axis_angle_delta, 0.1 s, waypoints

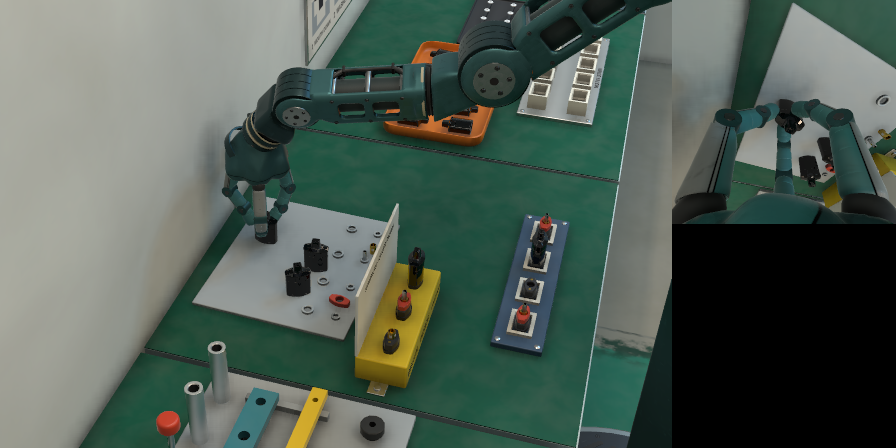R 404 474 42, 0 0 -100, -77 -64 0, 19, tips 0 -16 152, 17 10 152, -16 9 153. Base. Camera -737 895 979, 71 -34 -62, -43 -90 0

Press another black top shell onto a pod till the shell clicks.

position: -0.1 0.0 0.0; rotation: -0.07 0.35 -0.93 0.8; gripper: 0.5; thumb: 0.0 0.6 -0.3; index: -1.4 -0.7 -0.7; middle: 1.3 -0.6 -0.7
base: 0.0 0.0 0.0
